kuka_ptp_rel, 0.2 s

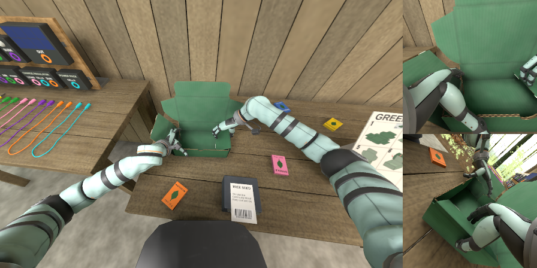R joints 56 41 -44 84 111 -80 -26, 520 -101 55, 1 2 -100, 4 100 2, 48, tips 13 10 104, 18 70 105, 4 72 104. L joints 31 40 -43 120 29 -72 120, 487 76 57, 22 -62 -75, -95 -32 -2, 81, tips 13 31 89, 18 -109 91, 3 -112 90. Torso joints 222. Base. Head 0 44. Camera 149 0 558, 61 0 -79, 0 -100 0

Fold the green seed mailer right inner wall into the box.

R: PTP_REL {A1 0.20, A2 -0.24, A3 -0.74, A4 -0.52, A5 -0.65, A6 -0.35, A7 0.38}
R: GRIP(33.6)
L: PTP_REL {A1 0.10, A2 -0.05, A3 -0.01, A4 -0.13, A5 0.07, A6 0.00, A7 -0.04}
L: SET_index({index_x -0.1, index_y -1.1, index_z -1.0})
